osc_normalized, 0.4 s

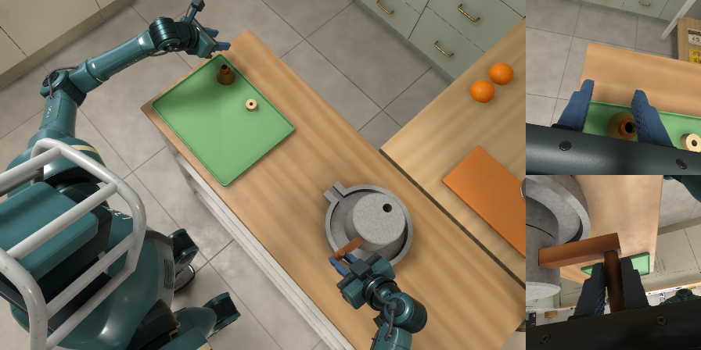R 450 -226 1022, -3 70 -71, -100 -4 0, 18. L 552 437 1004, 70 7 -71, 9 -100 -1, 44. Base. Camera 233 -225 1971, 19 26 -95, 82 -57 1

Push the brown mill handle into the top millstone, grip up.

[0.038, -0.037, -0.004, 0.000, 0.005, 0.142, 1.00, 0.000, 0.000, 0.000, 0.000, 0.000, 0.000, 0.20, 0.000, 0.000, 0.000]
